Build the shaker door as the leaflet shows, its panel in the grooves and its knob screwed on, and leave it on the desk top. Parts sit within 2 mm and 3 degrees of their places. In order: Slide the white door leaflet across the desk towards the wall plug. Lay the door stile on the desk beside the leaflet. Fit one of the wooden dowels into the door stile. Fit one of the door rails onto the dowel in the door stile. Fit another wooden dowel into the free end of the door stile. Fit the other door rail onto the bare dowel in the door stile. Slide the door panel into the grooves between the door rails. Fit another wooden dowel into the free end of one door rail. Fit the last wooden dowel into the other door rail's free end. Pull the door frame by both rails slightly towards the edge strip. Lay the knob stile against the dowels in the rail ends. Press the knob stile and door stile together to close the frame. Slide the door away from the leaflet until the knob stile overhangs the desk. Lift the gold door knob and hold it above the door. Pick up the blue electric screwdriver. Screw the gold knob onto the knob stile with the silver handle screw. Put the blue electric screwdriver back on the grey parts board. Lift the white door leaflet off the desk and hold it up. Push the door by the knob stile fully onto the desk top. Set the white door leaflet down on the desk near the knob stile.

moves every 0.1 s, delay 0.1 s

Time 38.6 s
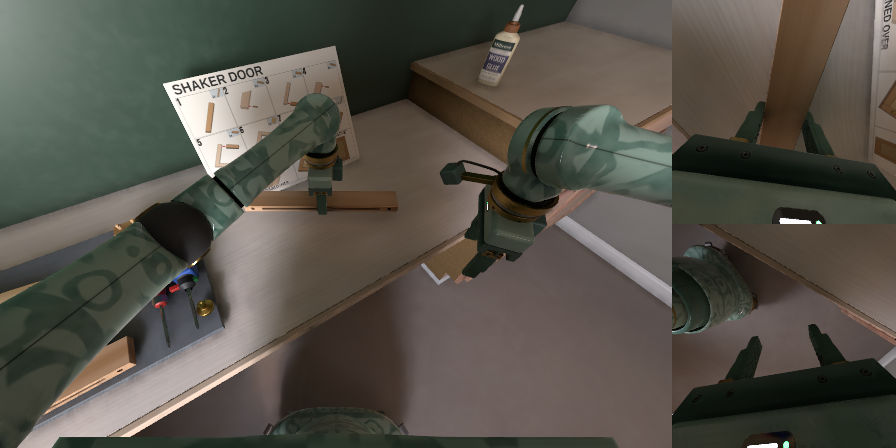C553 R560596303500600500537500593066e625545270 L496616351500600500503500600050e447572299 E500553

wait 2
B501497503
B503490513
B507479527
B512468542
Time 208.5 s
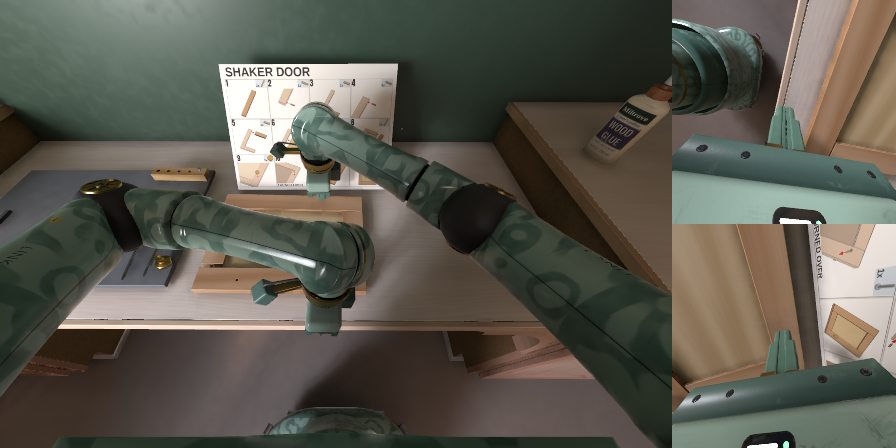C553 R495617358500598520502480598000e547565299 L493618286486599500503500600000e430565302 E500553

B506544499
B507554499
B507560499
B508564498
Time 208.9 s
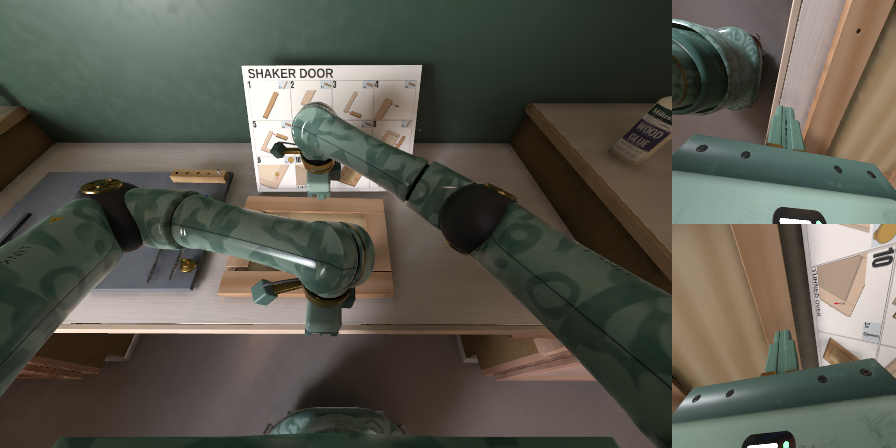C553 R495617358500598520502480598000e548566298 L493618285486599500503500600000e430565302 E500553

B508565499
B508563499
B507557499
B507549499
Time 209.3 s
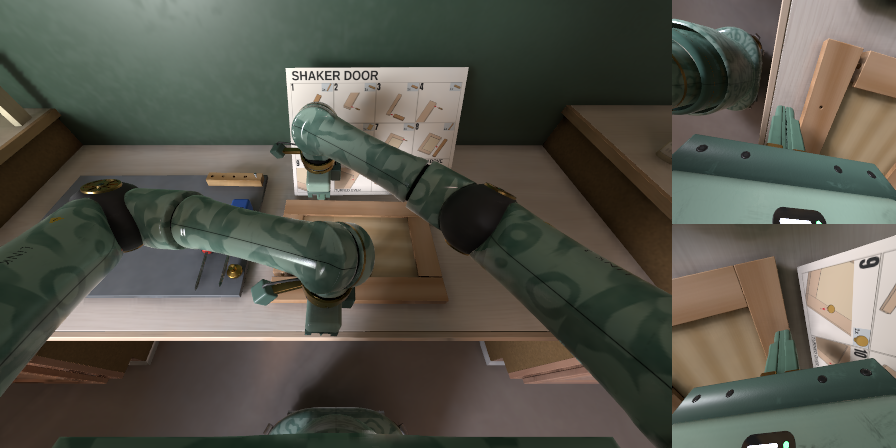C553 R495617358500598520502480598000e548565298 L494619285486599500503500600000e431565302 E500553

B505539499
B503527499
B501513500
hold
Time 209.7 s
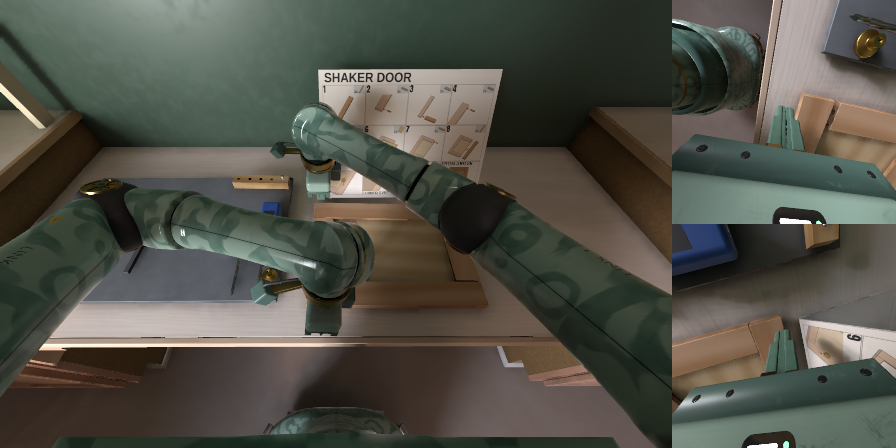C553 R495617358501598520502480598000e549565298 L494619285487599500503500600000e431565302 E500553

hold
hold
hold
hold
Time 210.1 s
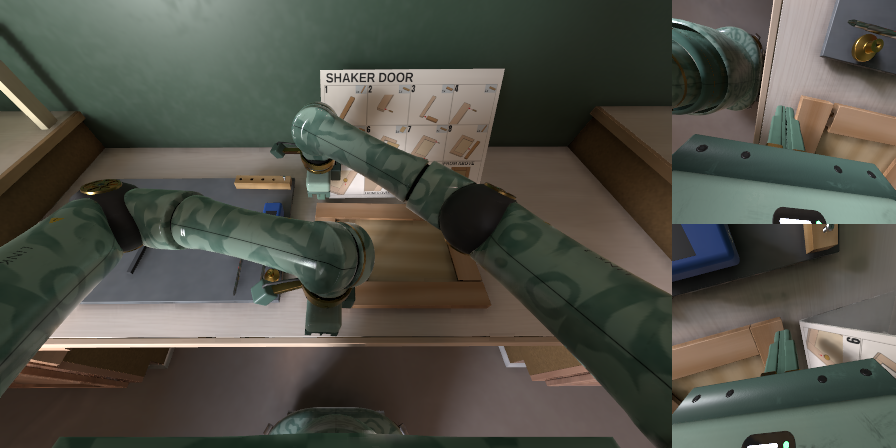C553 R495617358500598520502480598000e548565298 L493619285486599500503500600000e430565302 E500553

hold
R502508505500501500500 L500511504499500500500
R503517511501502500500 L500522509498501500500
R503521511 L499526507
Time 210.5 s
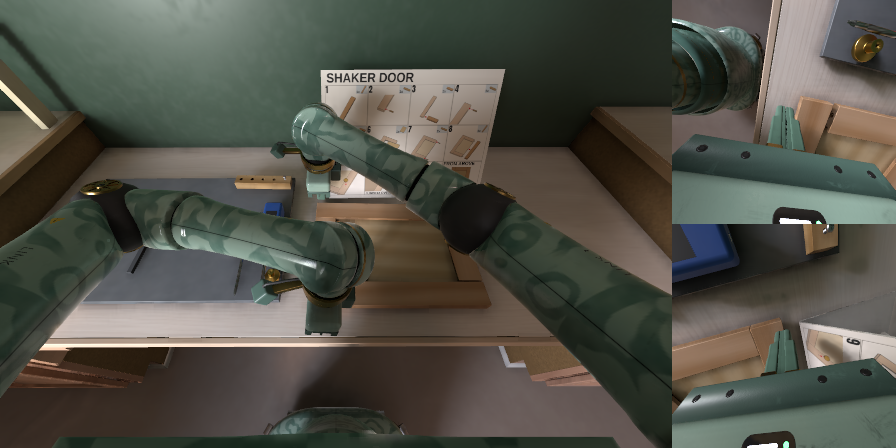C553 R495619360501598520503480598000e546566298 L493622287486599499503501600000e430569301 E500553

R502518508501501500500 L500521504
R501516504 L500512504
R500515501 L500504507
R500510500 L500501510
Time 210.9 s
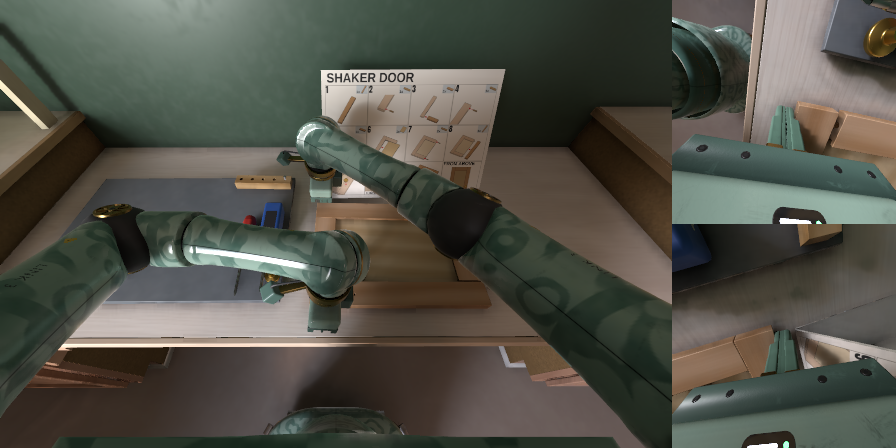C553 R496626363501598521505479598000e543566297 L494628289486599498504502600000e429573299 E500553

R500506499 L500502512
R500504498 L500502514e500504498
R500504497 L500502516
R500504496 L500502518
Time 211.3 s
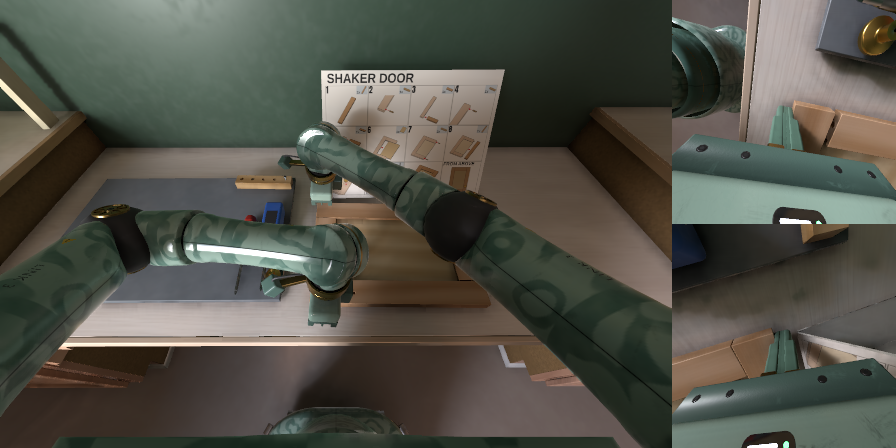C553 R497628364501598522505478597000e543567297 L494628291486599496504504600000e429574299 E500553

R499504494 L500502520
R499504493
R498504491 L500502517
R500501501499500500500 L500500500500500500500
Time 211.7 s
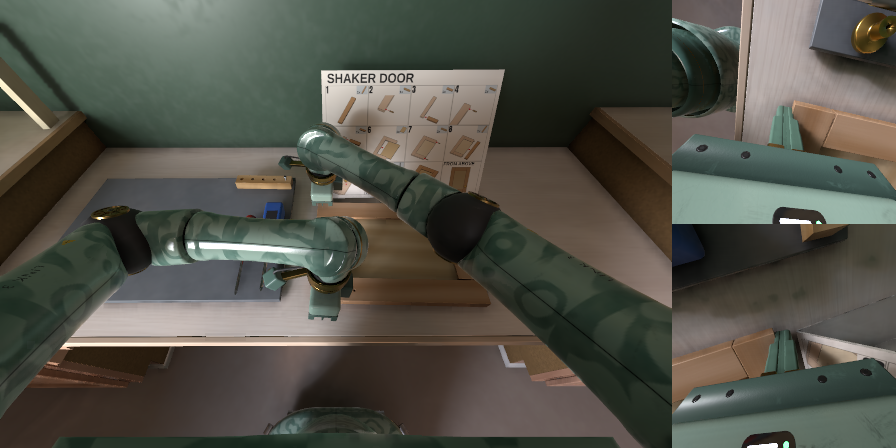C553 R497628363501597523505477597000e544568297 L494628293486599495504506600000e429573299 E500553

R500501501499500500500
hold
hold
hold
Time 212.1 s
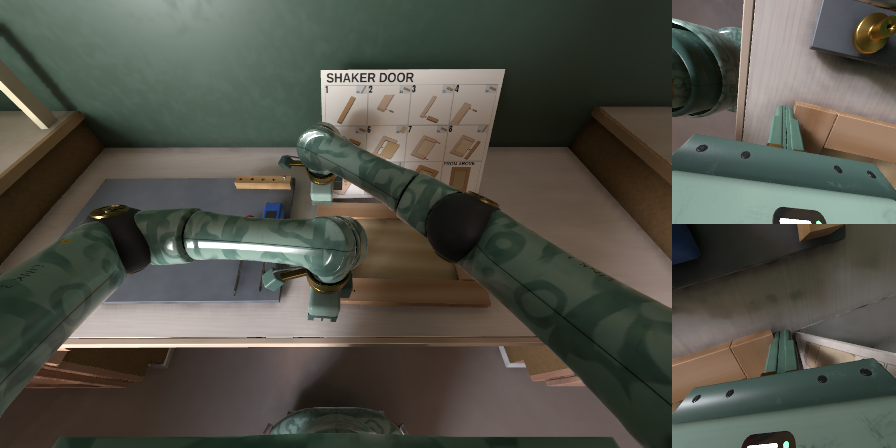C553 R497628363501597523505477597000e544568297 L494628292486599494504507600000e429573298 E500553

R500500496 L501500506
R500499494 L501500510
R500499491 L501500514
R500499489 L500500517
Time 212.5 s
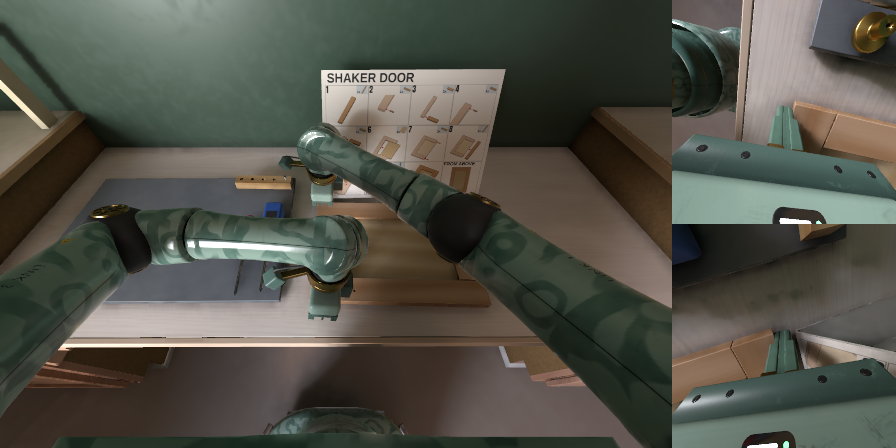C553 R497628363501597523505477597000e545568297 L494628292486599493504508600000e429573299 E500553

R498500489 L500500518
hold
R500499500500500500500 L500500500500500500500
hold
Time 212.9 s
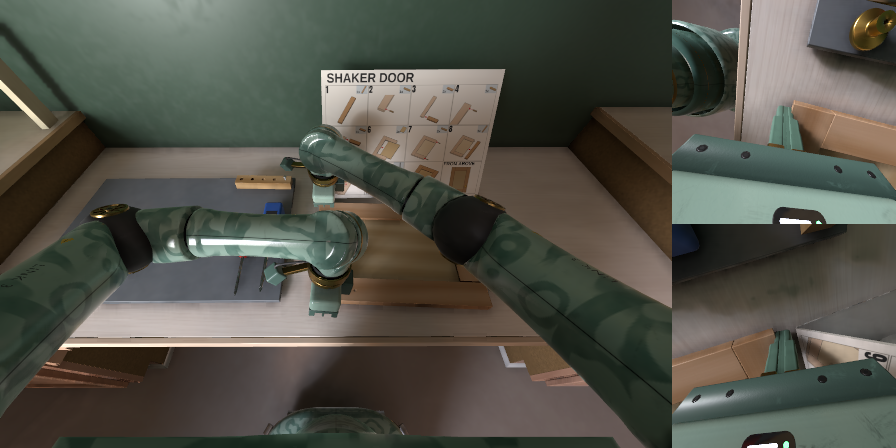C553 R498628363502597525505475597000e547569297 L494628293486599491504510599000e429573299 E500553

hold
L500500502502500500500
hold
L500500500
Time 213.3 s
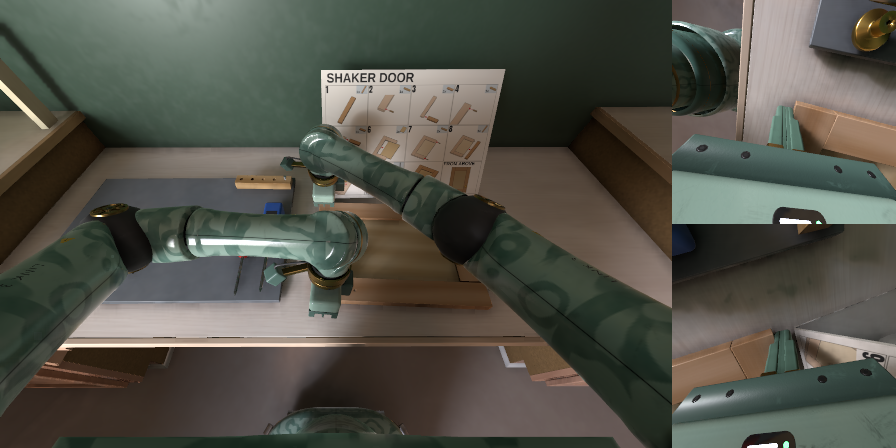C553 R498628363502597525506475597000e546569297 L494628292486599490504511599000e429573299 E500553

R500499500 L500499495
L502494492
R500499500 L505481492501500500500
R500494500 L514474495502500500500
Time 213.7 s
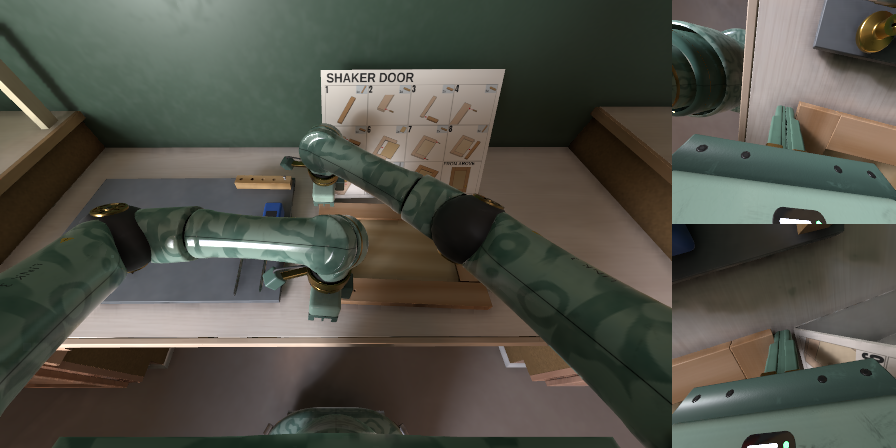C553 R498628363502597525505475597000e546569297 L494627290486599491504510599000e429572299 E500553

R500482501 L529479496504499500500
R502473501 L543488495505499500500e545491506
R504472499 L550493493505498500500e553494502
R511478497499499500500 L544494494505499500500e546495499
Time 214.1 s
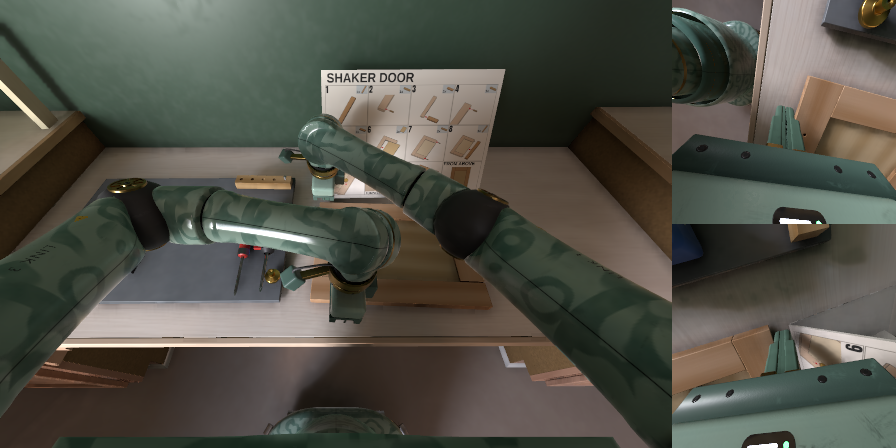C553 R498622364502597525505475597000e547567298 L505619288486599496503505600000e441565303 E500553

R523485494498499500500 L525496497
R536493491497498500500
R544500488497497500500 L500500499
R541504489497498500500
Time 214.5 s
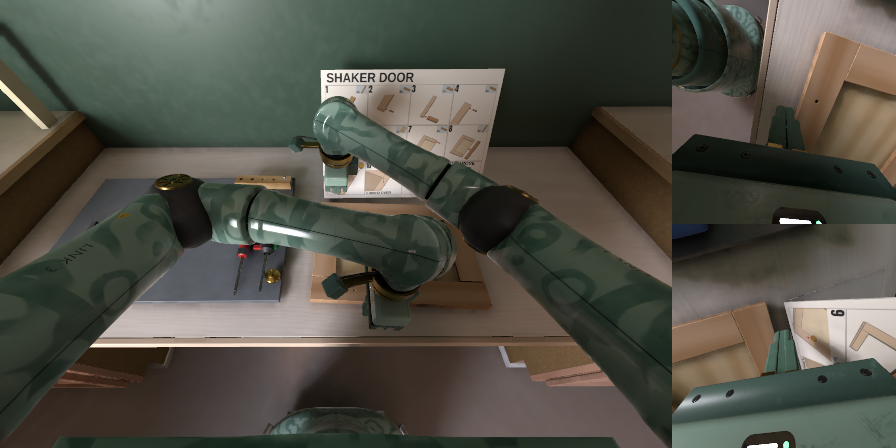C553 R507615361501597523504477597000e558567299 L516618287486599500502500600000e453563302 E500553

R524503493
hold
R500500499
hold
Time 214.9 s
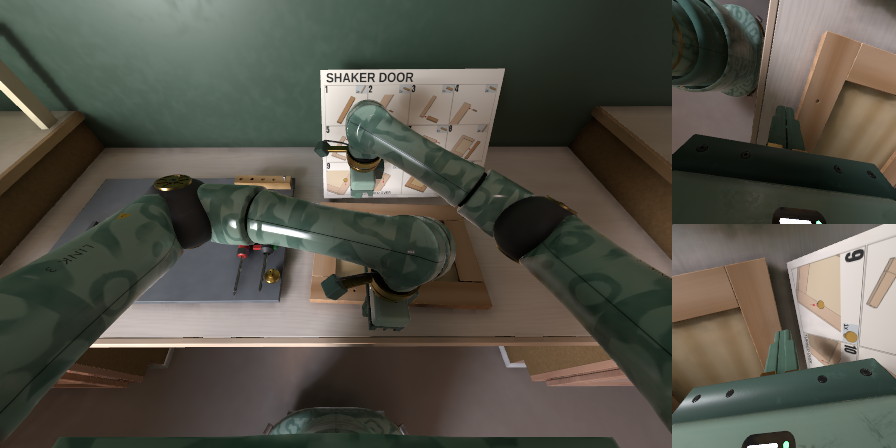C553 R517616358500598520502480598000e569570297 L516618286486599500502501600000e453563302 E500553

B500498500
B500491500
B500480500
B500467500
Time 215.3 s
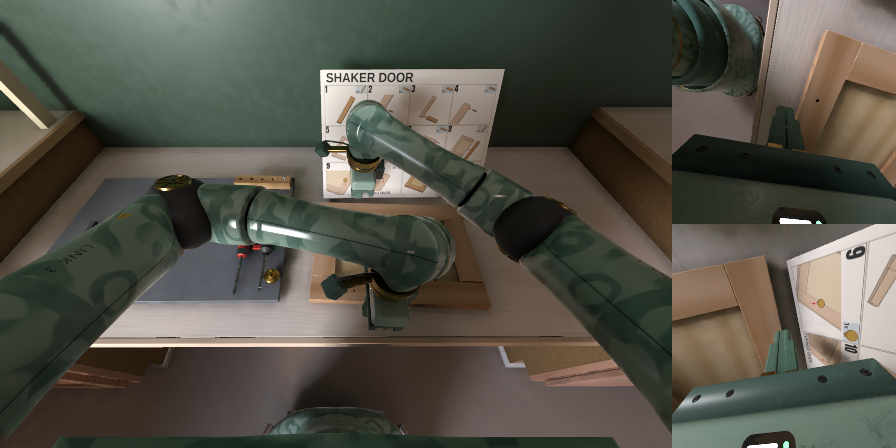C553 R518617358501598520502480598000e569570297 L516618286487599500502501600000e454563302 E500553

B500457501
B500448501
B500443501
B501440500
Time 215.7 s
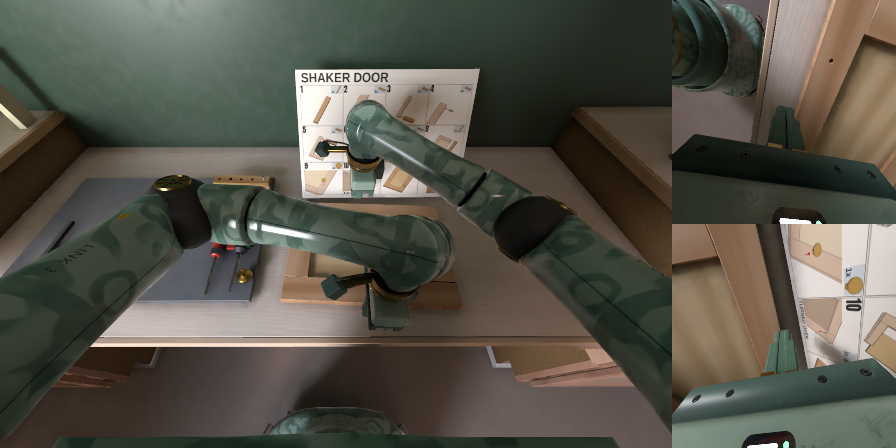C553 R518617358501598520502480598000e569570297 L516618286486599500502501600000e453563302 E500553

B501440500
B500442501
B500447501
B500455500
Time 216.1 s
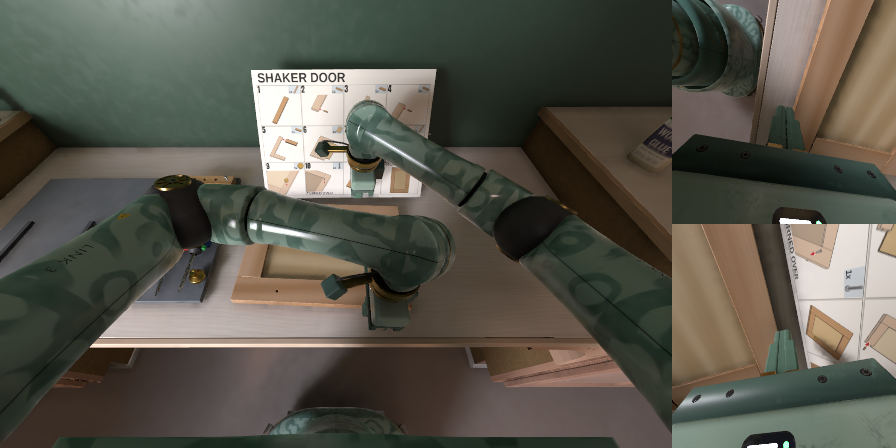C553 R517617358501598520502480598000e568570297 L516618286486599500502501600000e453563302 E500553

B500466500
B500478500
B500490500
hold
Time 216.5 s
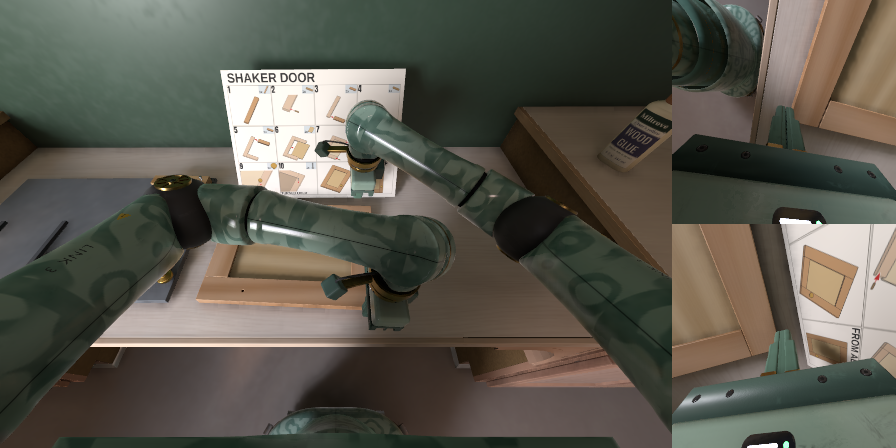C553 R517617358500598520502480598000e568570297 L516618286486599500502501600000e452563302 E500553

hold
hold
hold
R504509501500502500500 L499512499499502500500
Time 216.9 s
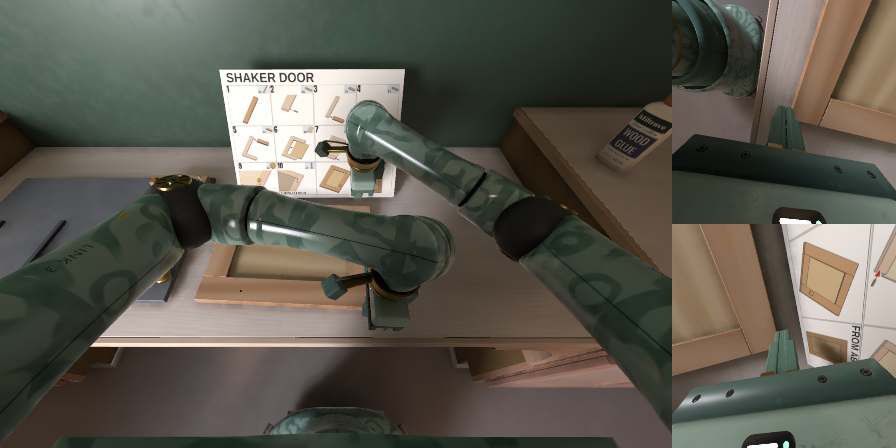C553 R518617358501598520502480598000e569570297 L516618286486599500502501600000e453563302 E500553

R506518502501503500500 L498524499499504500500
R506522502501503500500 L498527500
R505520502 L499521501
R503518501500501500500 L500512503
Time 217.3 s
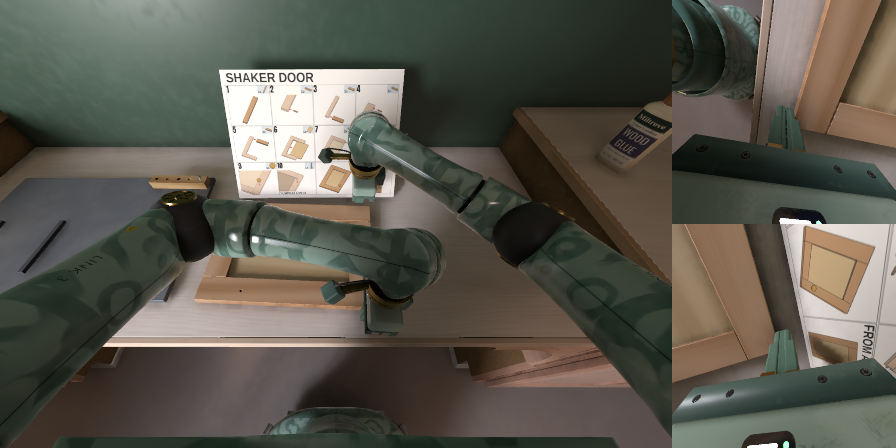C553 R519623359501598521505479598000e569573296 L516625286486599499506502600000e452569300 E500553

R501515500 L500504505500500500500
R500509500 L501501508
R500505499 L501501510
R499503497 L501501511
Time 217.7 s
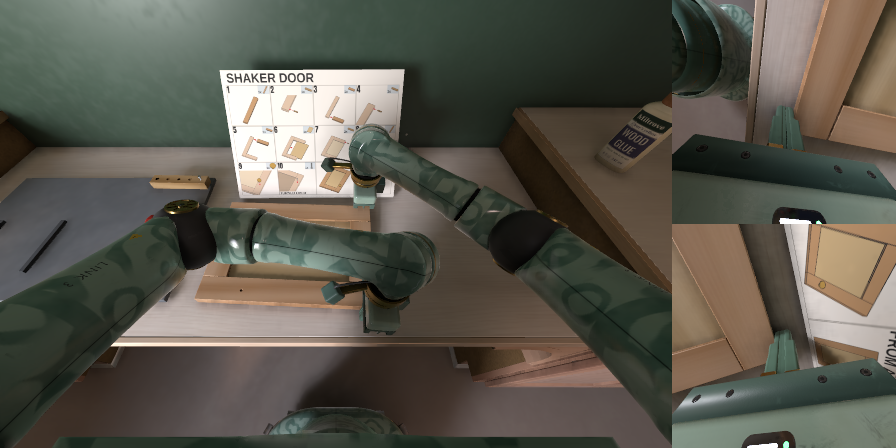C553 R520628360502598521506479598000e568575295 L516628288486599499506502600000e452572299 E500553

R499502495 L500501512e499504498
R499502494 L500501514
R499502493 L500501516
R499502491 L500502516
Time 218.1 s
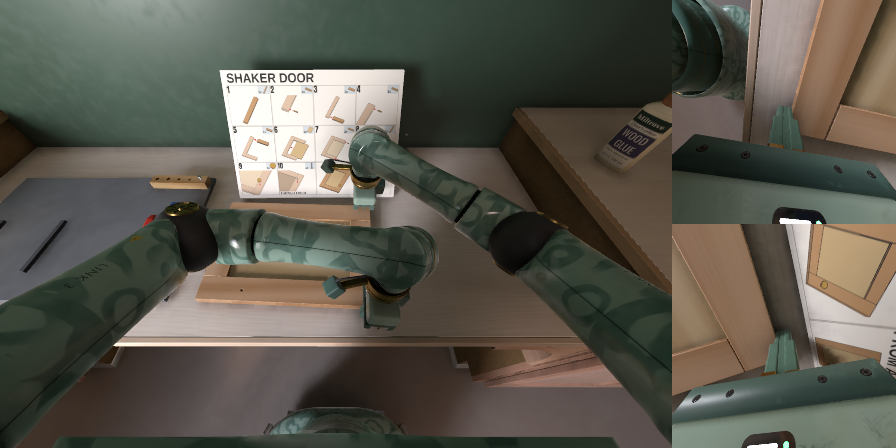C553 R520629360502598522506478597000e569575295 L516628289486599496506505600000e452572299 E500553

R499502490
R499502490
hold
hold
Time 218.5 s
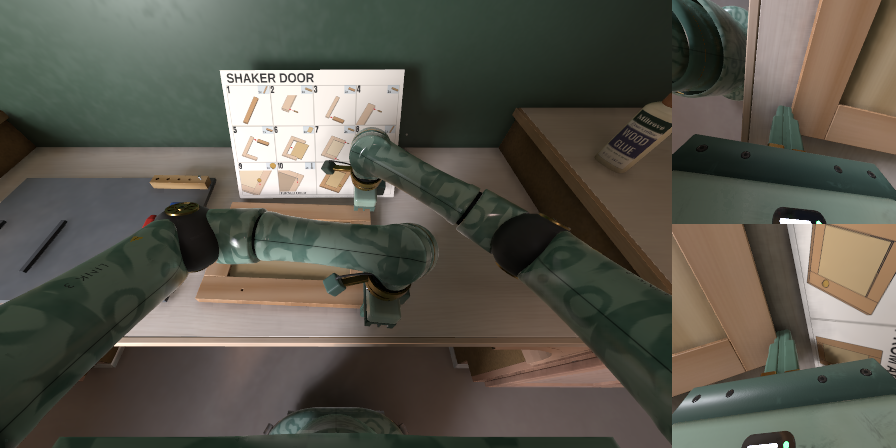C553 R520629359502597523506477597000e570576294 L516628289486599495506506600000e452572299 E500553

R499502496 L500500503
R500502500 L500499492
R501502501 L500499491
R501500500 L499496495
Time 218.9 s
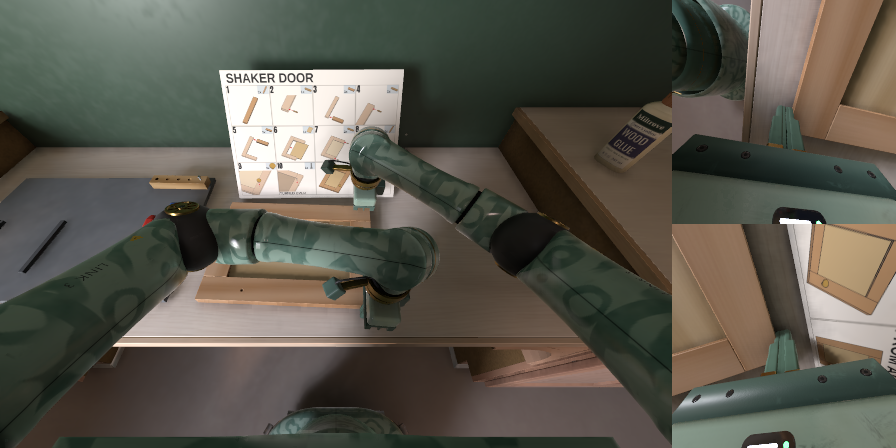C553 R520629359501598522506478597000e569575295 L516628288486599498506503600000e452572299 E500553

R501488500 L495484501
R500476499 L488474506
R499469497 L473477515500500499500e469486508
R499474491498500500500 L458488522500500498500e451497503
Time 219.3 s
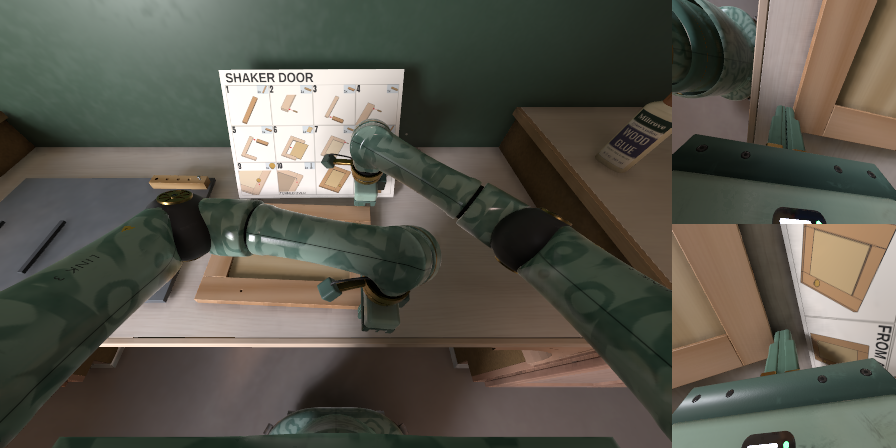C553 R520624359501598521506479598000e569573295 L514623288486599499506502600000e450567301 E500553

R498481478496500500500 L449495527500500497500e442502498
R497489463493500500500 L447497528500500497500e442502493
R496495452491499500500 L448497528500500498500e444501488
R495499447490499500500 L448497528500500498500e448501484
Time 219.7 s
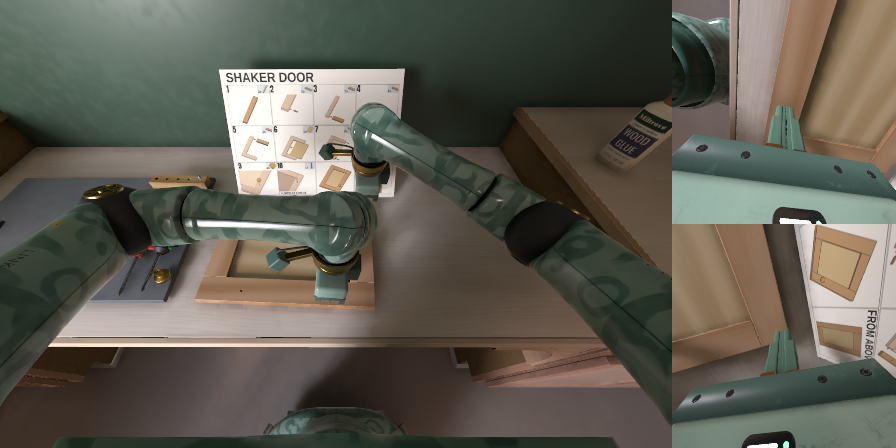C553 R519615349501599515506485599000e575572295 L492619300491600499506501600000e422567300 E500553

R495501449490500500500 L447497528501500498500e451500481
R497501455491500500500 L447496528501500498500e454500479
R497500467493500500500 L448496528500500498500
R498500480495500500500 L448497528500499498500
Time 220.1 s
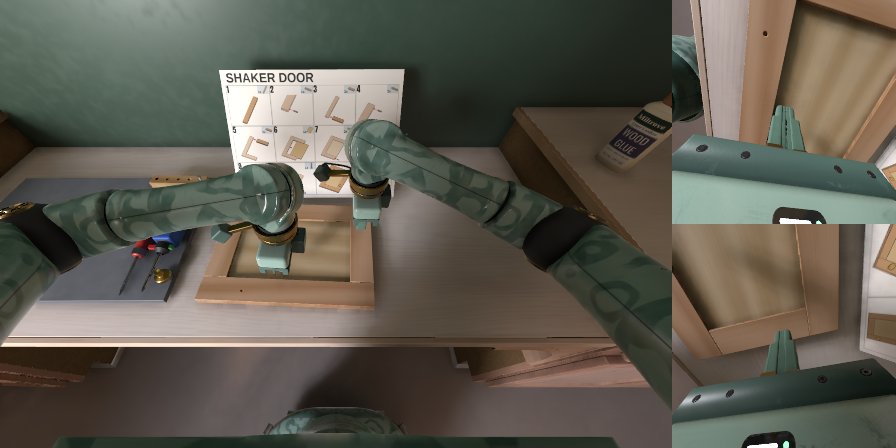C553 R517615331500600504506496600000e579572294 L474618311494600500506501600000e407567294 E500553

R499501491 L448497528500499498500
R500500496 L448497527501500498500
L453497525501500498500
L459497522
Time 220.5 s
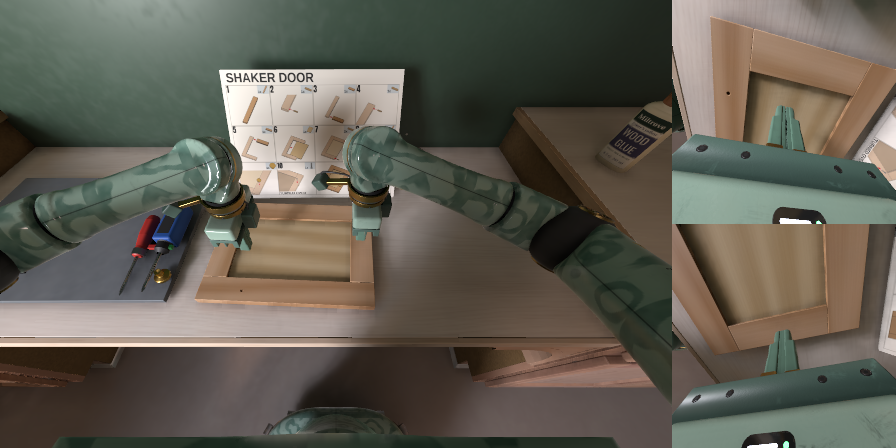C553 R516616326500600500506500600000e580572294 L452616323498600499506501600000e392565285 E500553

L471497515500500499500
L483498509
L493499504
hold
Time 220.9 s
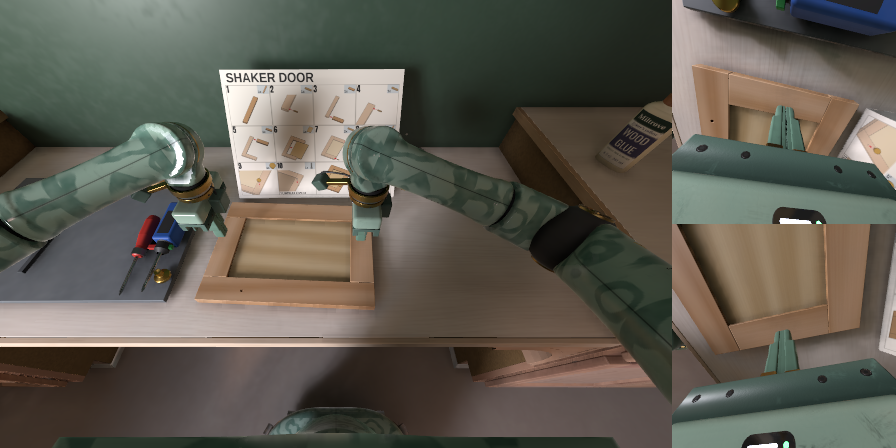C553 R516616326500600500506500600000e580572294 L440616331500600500506500600000e387564281 E500553

hold
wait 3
L501499499
hold
hold
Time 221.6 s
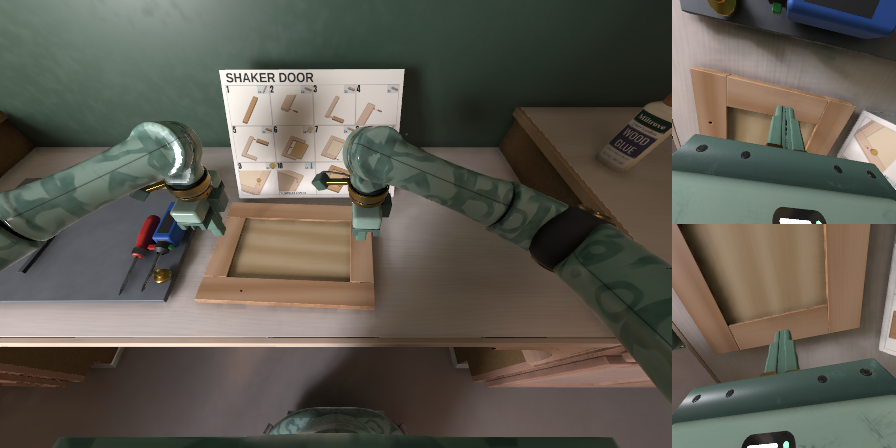C553 R516616326500600500506500600000e580572294 L439615331500600500506500600000e387564281 E500553

hold
R501504516 L502504516
R502508533 L503507532
R503510542 L504509541
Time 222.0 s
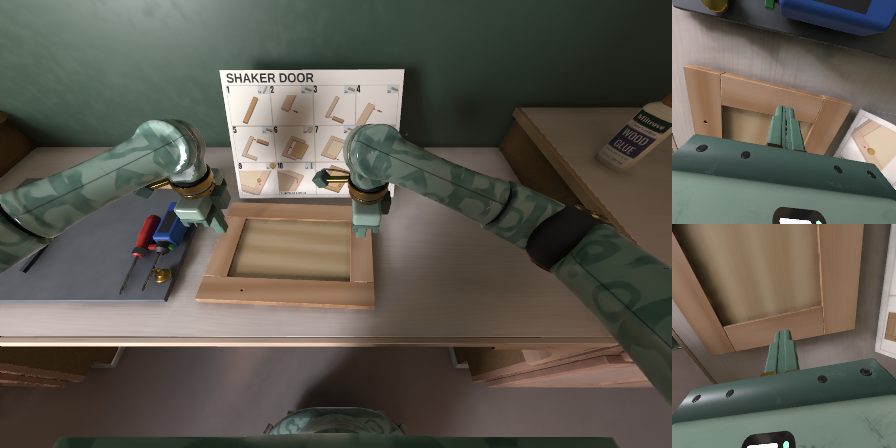C553 R517617331500600500506500600000e580572295 L440617335500600500505500600000e389564283 E500553

R503510541 L504509540
R503510534 L503509533e527509516
R502511527 L502511525
R502513515 L501513514
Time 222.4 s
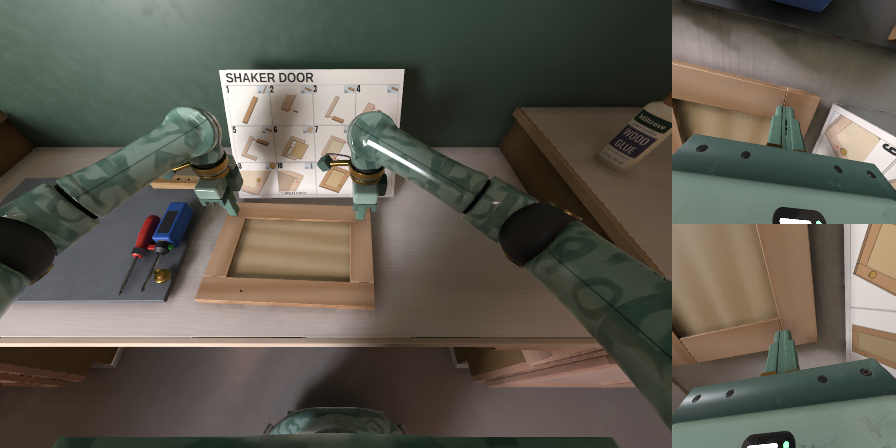C553 R518621345500600499506501600000e571572296 L442621350500600499506501600000e400567290 E500553

R501512506 L500513506
R500508500 L500508500
hold
hold
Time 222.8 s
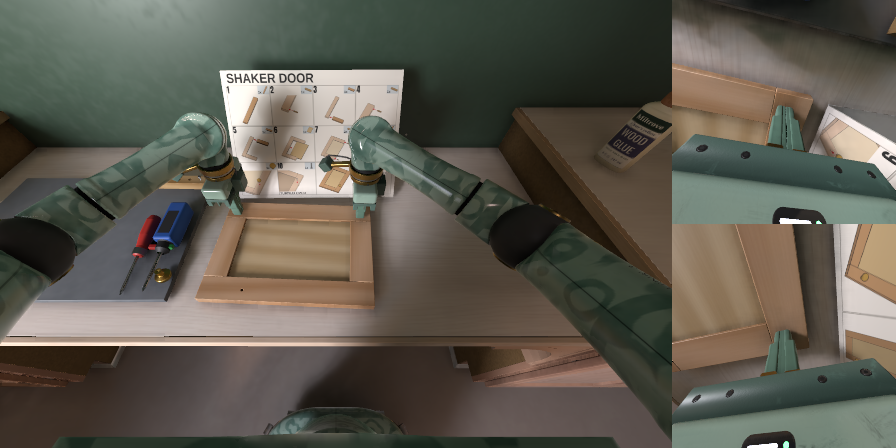C553 R519624349500600500505500600000e568573296 L442624353500600500505500600000e404570292 E500553

R500506500 L500505500
R500507499 L500506499
R499507494 L499507493
R498507488 L499507487
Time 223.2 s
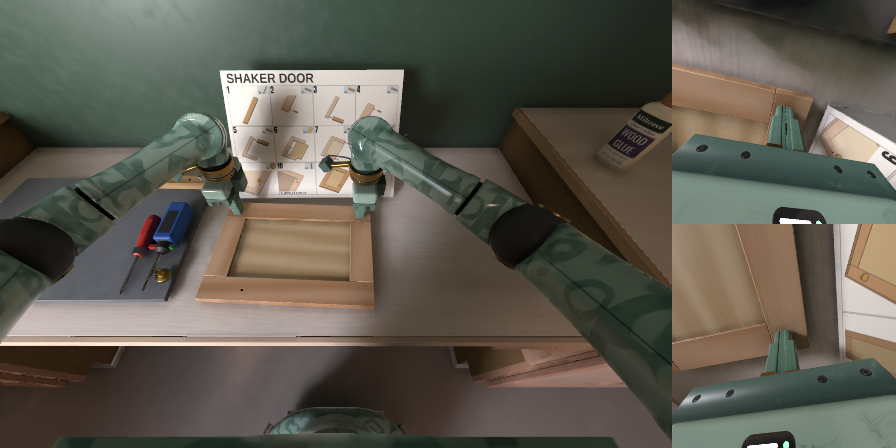C553 R519624349500600500506500600000e568573296 L442624353500600500505500600000e404570292 E500553

R497507481499499500500 L498507480
R497507479 L497507476499499500500
R496507476 L496507473
R496507473499499501500 L496507471
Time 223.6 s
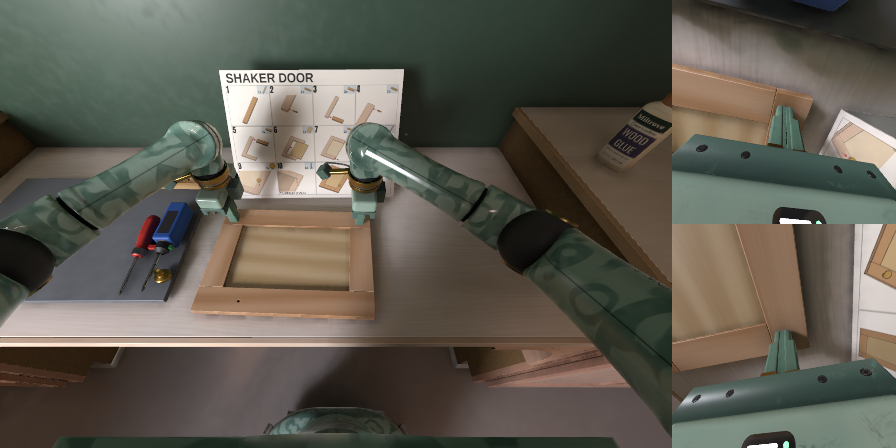C553 R518624342501600501505499600000e571575295 L441624346500600501504499600000e399570288 E500553

R496507472 L496507470499500500500
R496507472 L496507470
R496507472 L496507470
R496507473498499500500e507510493 L496507470498499500500
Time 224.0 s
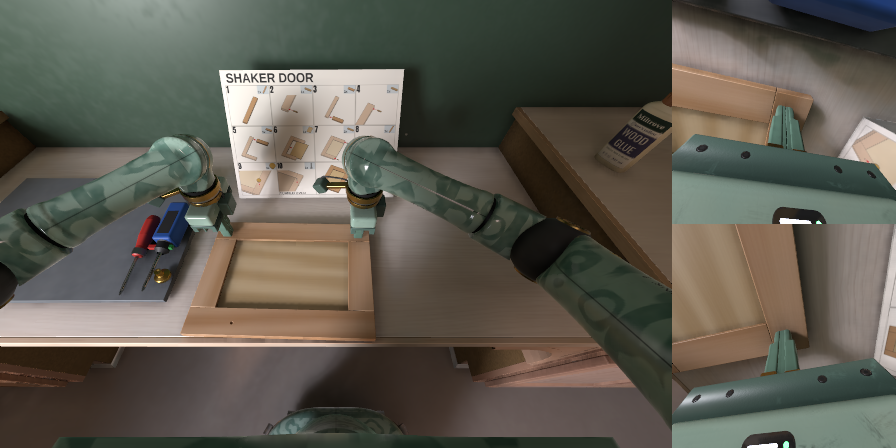C553 R516624332500600501504499600000e576577293 L439624335500600502504498600000e391570282 E500553

R497507474e505510493 L497507471
R497507476 L497507474
R497507479 L497507477
R498507482 L497507480
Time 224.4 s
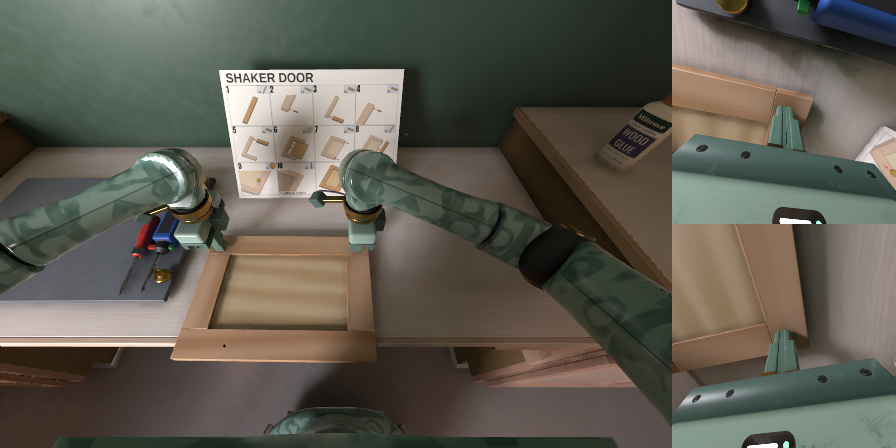C553 R515624324500600501503499600000e578578291 L438624325500600501502499600000e385569276 E500553

R498507488 L498507487
R499507493499499500500 L499507493
hold
hold
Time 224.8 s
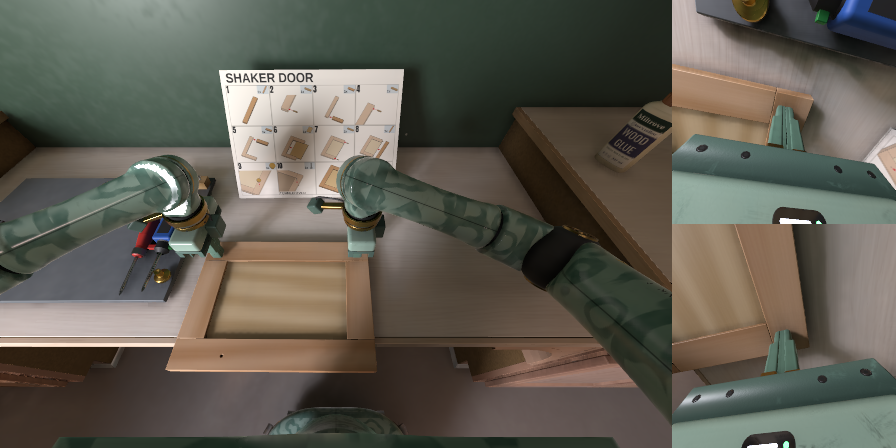C553 R514624321500600501502499600000e579579291 L437624322500600501502499600000e383568274 E500553

R500495496 L500492497499500501500
R500483497 L498477497499500502540
R501472501 L490469496500500507500
R501471501 L481474489500500514500
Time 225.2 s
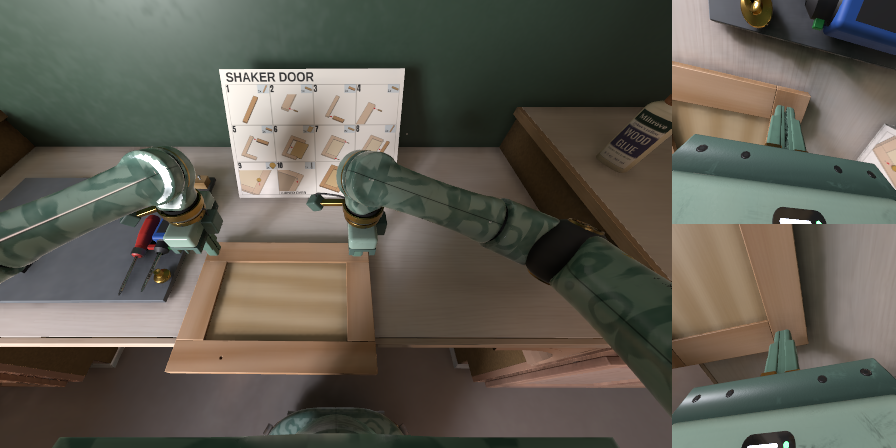C553 R514620320500600500502500600000e580576291 L437618321498600500502500600018e382566274 E500553

R501482501 L468483483500500523500
R500493500 L458490478500500530500
L456494477500500531500
L462495479500500528500
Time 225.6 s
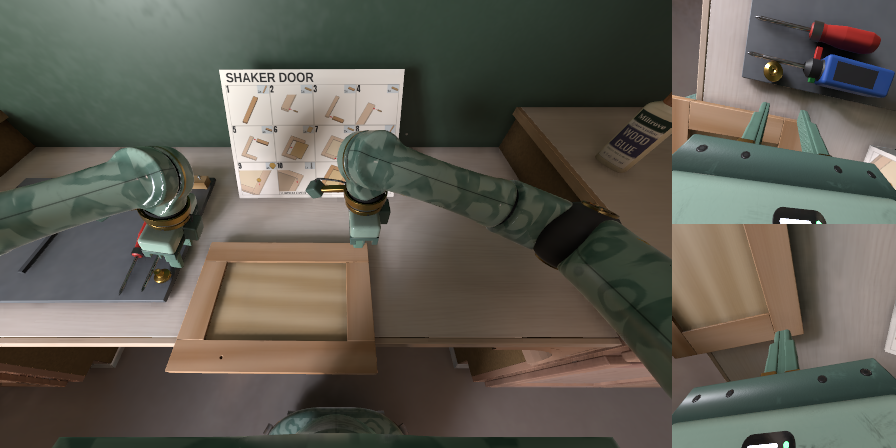C553 R514613320500600500502500600000e581570294 L423612314465594502503499600040e380557276 E500553

L473496484499500520500
L483497490499500512500e501486505
hold
L497499499500500502500
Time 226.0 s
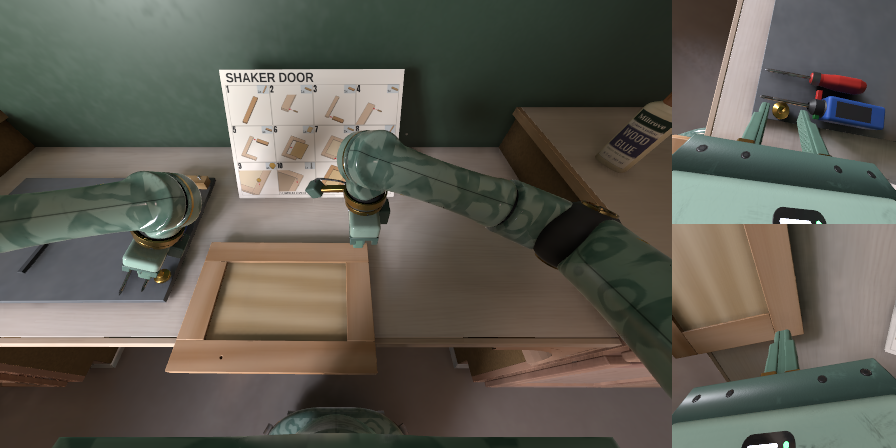C553 R514613320500600500502500600000e581570294 L412610309444582502503500600040e380551277 E500553

hold
L500500499
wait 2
L498511499500499500487
L496522499
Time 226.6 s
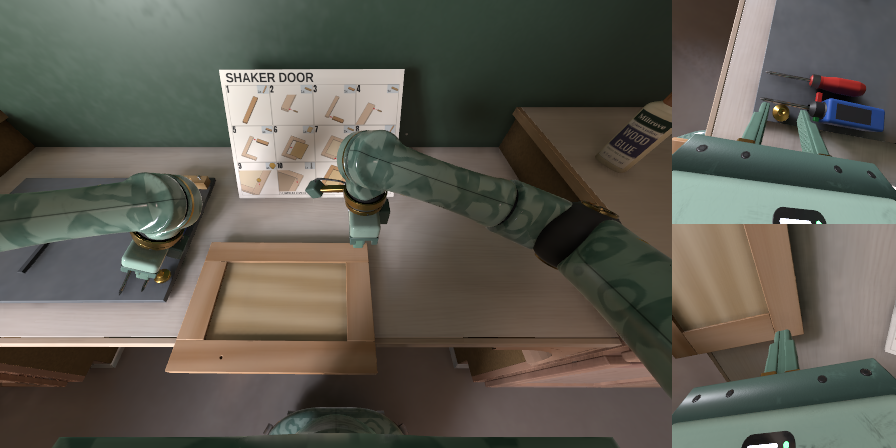C553 R514613320500600500502500600000e581570295 L412610309443582502503500600038e380551277 E500553

L496525499
L499520500
L501511500
L501504500500501500500
